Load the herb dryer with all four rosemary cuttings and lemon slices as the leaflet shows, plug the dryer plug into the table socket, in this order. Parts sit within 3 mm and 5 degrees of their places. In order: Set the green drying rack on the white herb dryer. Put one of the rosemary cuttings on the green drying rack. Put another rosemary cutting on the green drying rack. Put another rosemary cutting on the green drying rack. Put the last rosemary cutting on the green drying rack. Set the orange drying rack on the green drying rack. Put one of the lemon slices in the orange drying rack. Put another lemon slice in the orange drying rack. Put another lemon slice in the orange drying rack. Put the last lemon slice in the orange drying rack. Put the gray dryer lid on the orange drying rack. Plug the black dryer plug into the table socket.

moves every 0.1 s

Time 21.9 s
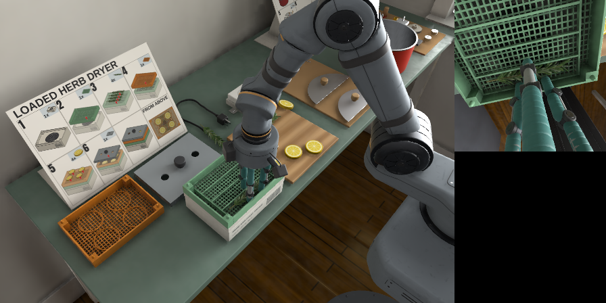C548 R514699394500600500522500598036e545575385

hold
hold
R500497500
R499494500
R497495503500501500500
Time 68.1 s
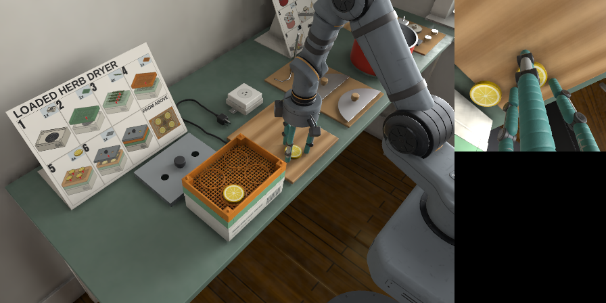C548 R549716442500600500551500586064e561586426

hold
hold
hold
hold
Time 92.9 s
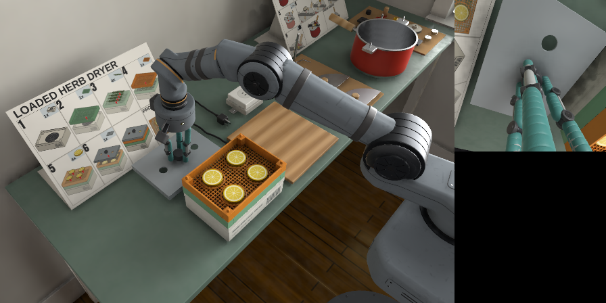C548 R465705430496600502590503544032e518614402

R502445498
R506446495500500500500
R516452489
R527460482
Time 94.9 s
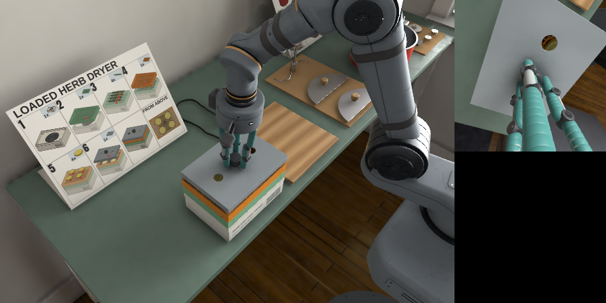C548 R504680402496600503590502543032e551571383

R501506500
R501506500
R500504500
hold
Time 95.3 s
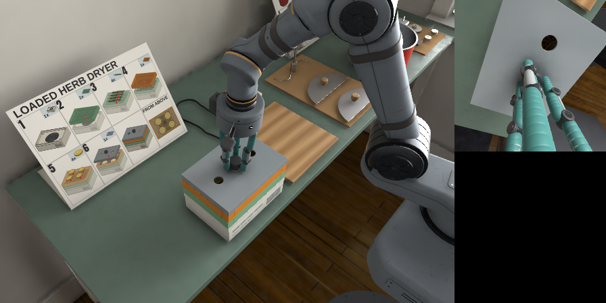C548 R504683402496600503590503543032e550571383

hold
R499500500500500500513
hold
R500500500
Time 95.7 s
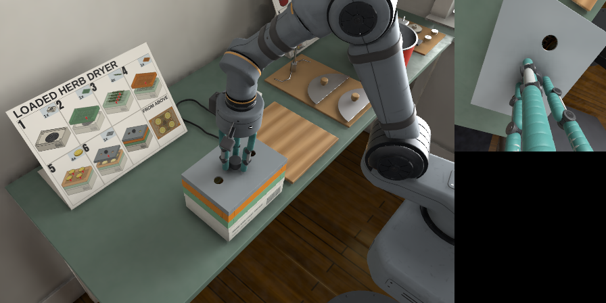C548 R504683402496600502590503543039e549571383

hold
hold
hold
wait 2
R500488500500501500500
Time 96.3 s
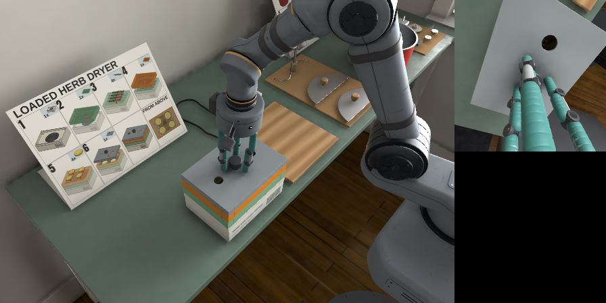C548 R504683402496600503590503543045e549571383

R500477502500503500500
R498474514500509501500
R496478529500517502500
R495488542500521502500
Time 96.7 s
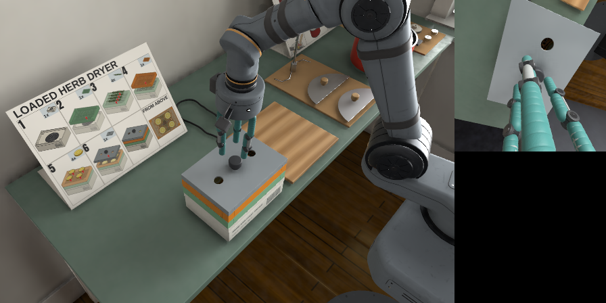C548 R503673408494600503595504530045e554570384

R494499550501521502500
R493506552501521503500
R493511552501521504500
R493515551500520504500
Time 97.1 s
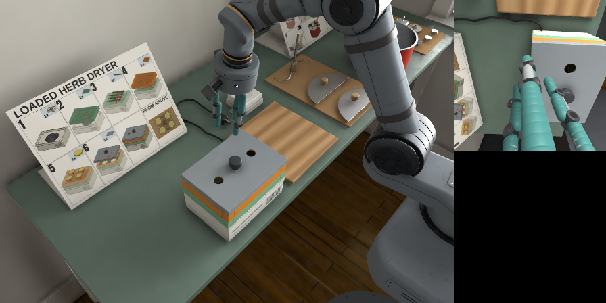C548 R500674430492600506600508498045e550575395

R493518550500520504500
R493520549501520504500
R493520549501520505500
R492520549501520505500
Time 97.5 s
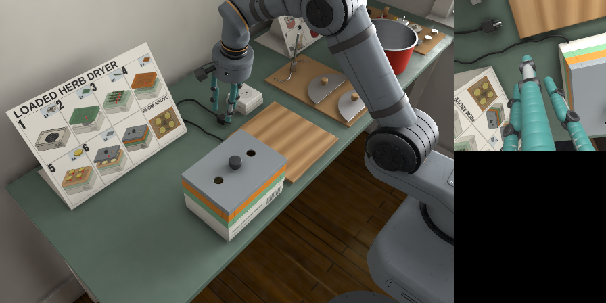C548 R497683452489599508594512469045e545584409

R493521550501520505500
R493521549501519505500
R493519546501518504500
R494516539501516504500
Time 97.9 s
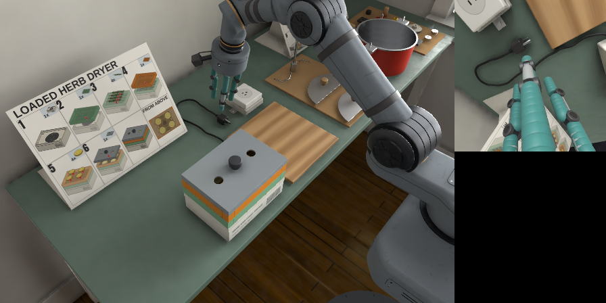C548 R495692473487599511580517443045e542599423

R495512530501512503500
R497506516501506502500
R498502505
hold
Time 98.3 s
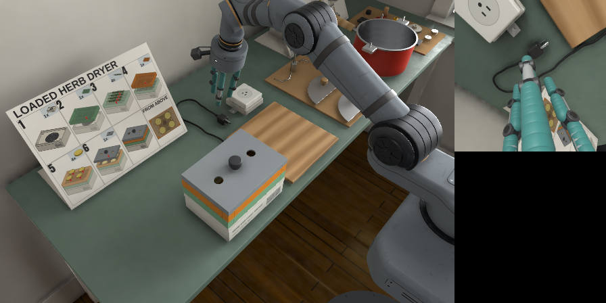C548 R494695481486598513573519434045e541607428

hold
hold
R500501500
R500505500e501504500
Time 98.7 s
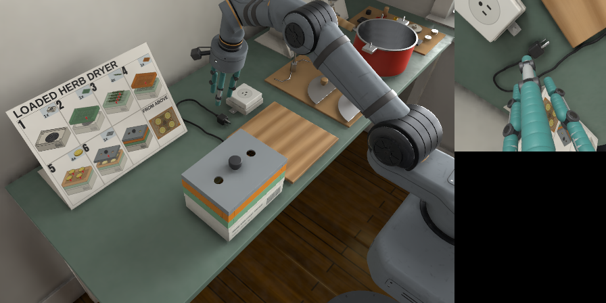C548 R494695481486598513573520434045e541606427

R500513500e501512500
R500520500e501518500
R499521500e500520500
R500517500e500518499
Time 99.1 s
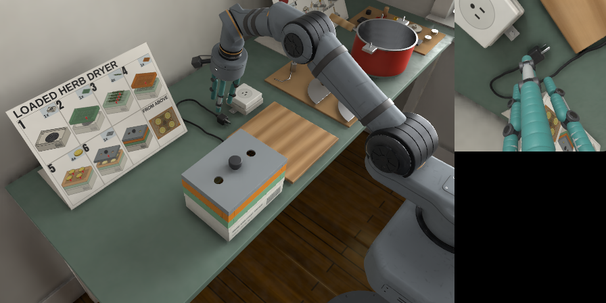C548 R494703481486598513573519434045e541613428

R500509500e501511499
hold
hold
hold
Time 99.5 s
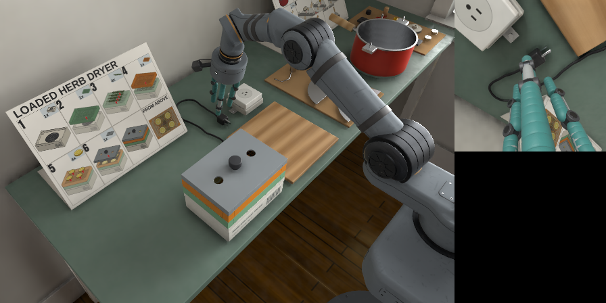C548 R494705481486598513573520435045e542616427

hold
R499510501500502500500
R499519502500503500500
R498521502500502500500
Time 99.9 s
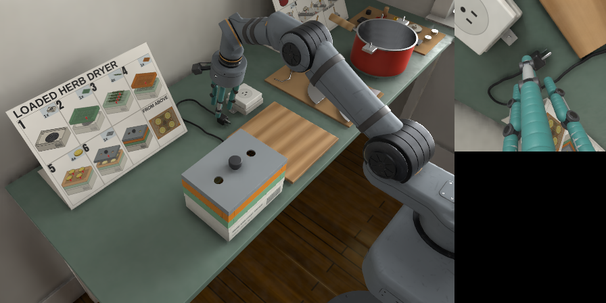C548 R494709481486598514571520433045e541618428

R498518502500502500500
R498514502
R498509502
R499505501
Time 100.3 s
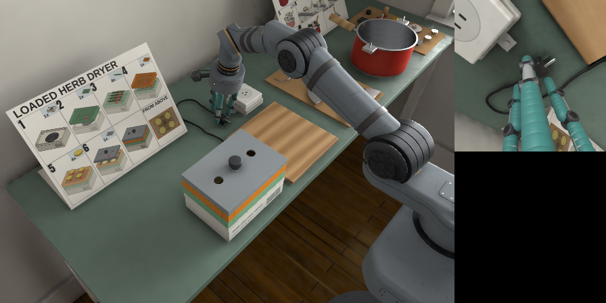C548 R493715482486598514570519431045e539623429

hold
hold
hold
R500500500500500500485
hold
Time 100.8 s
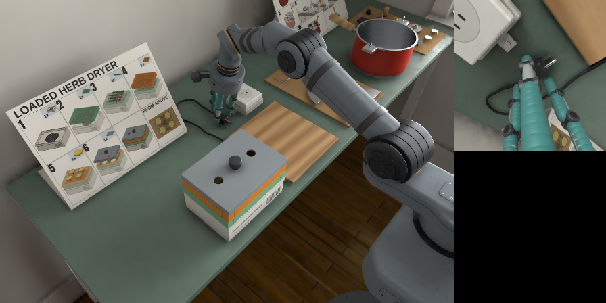C548 R493716482486598514570519432045e539623429

hold
hold
hold
hold
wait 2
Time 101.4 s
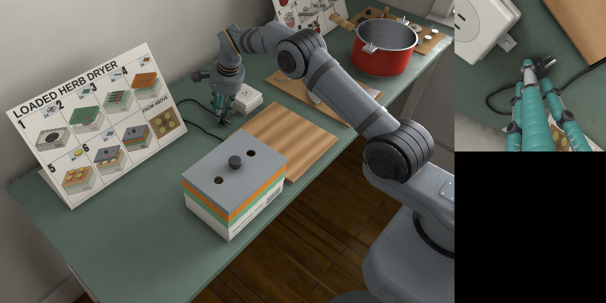C548 R493716482486598514570519432033e539623429

R500489500
R503478501500499500500
R512472508500498500500
R523472515500498500500
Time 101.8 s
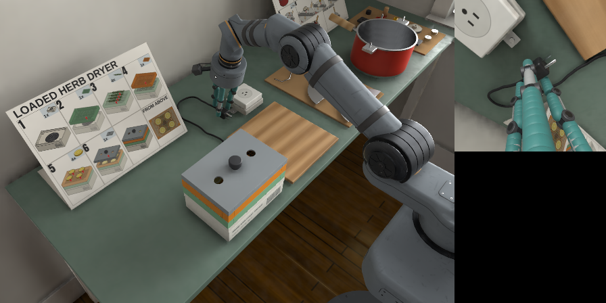C548 R495708483486598514571520433033e542619429

R532480522500497500500
R535490524499497500500
R529497520499498500500
R520499514
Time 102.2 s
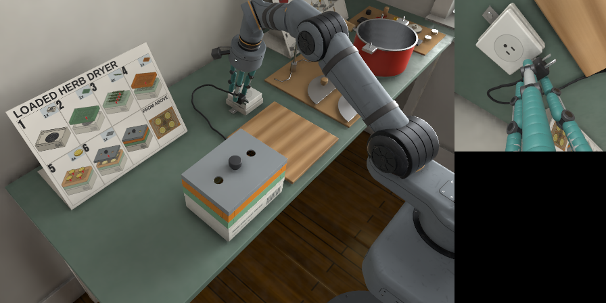C548 R508702493485598513574520435033e551616435

R510500507500499500500
hold
hold
R500500499
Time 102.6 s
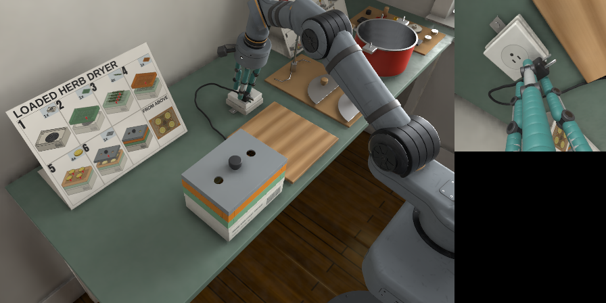C548 R511702495485598513574520436033e553616436

hold
hold
R500502500
R500505500
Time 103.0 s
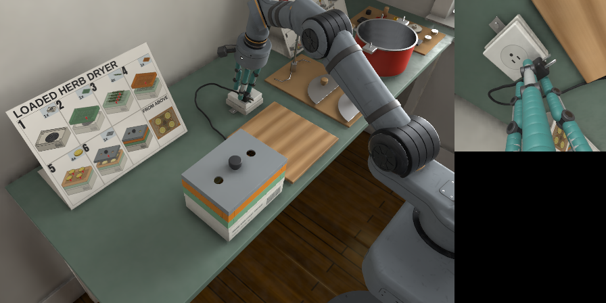C548 R511702494485598513574520436033e553616436

R500506500501501500500
R500505501
R500502500
hold
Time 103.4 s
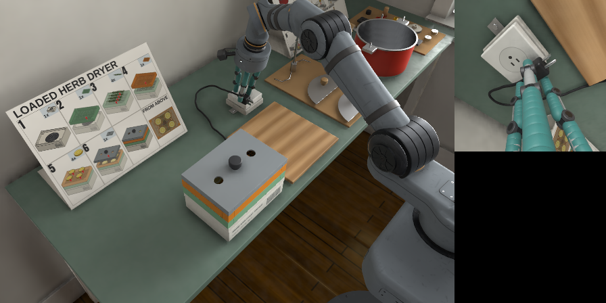C548 R511705494485598514574520435033e552616436

hold
R500500500500500500519
hold
hold
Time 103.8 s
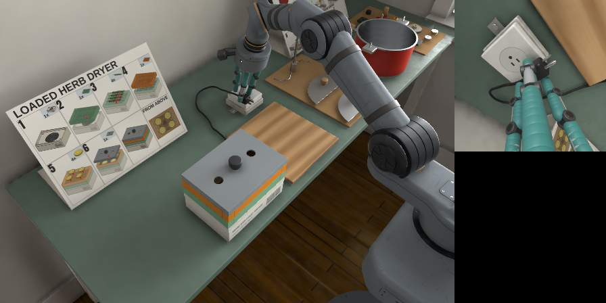C548 R511705494485598514574520435039e552616436

hold
hold
hold
hold
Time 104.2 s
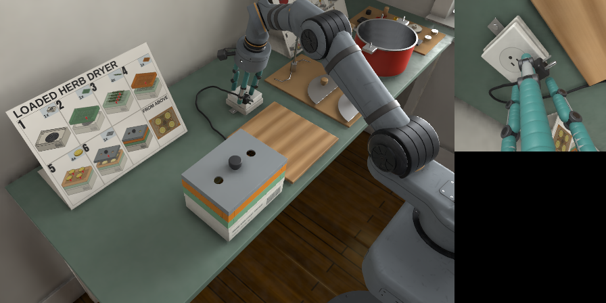C548 R511705494485598514574520435052e552616436

hold
R499501499503497495500
R498501499507495490500
R496501498509494487500
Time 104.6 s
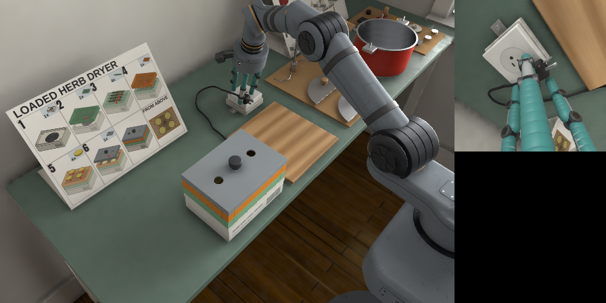C548 R511705494491598518577518439052e549616434

R497501498509494487500
R498502499509494487500
R498502500509494487500
R497502499509494487500
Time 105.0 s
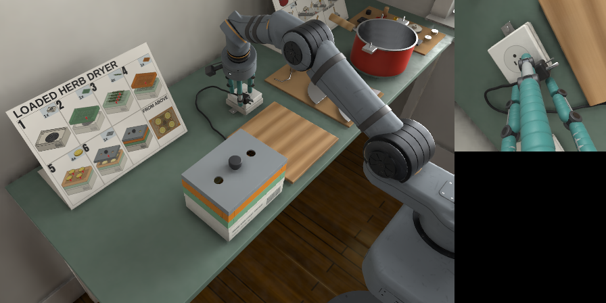C548 R510705494508595530585509449052e541618428

R497503499509495486500
R498503499509495486500
R498504499509495487500
R499504499510496487500
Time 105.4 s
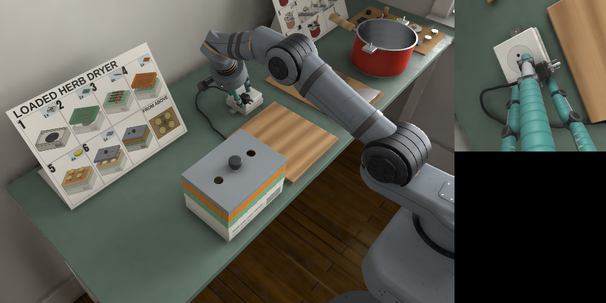C548 R509707494523587544590498456052e533623422

R499503499511497487500
R498503499511497488500
R499504500509497489500
R499502500506498493500
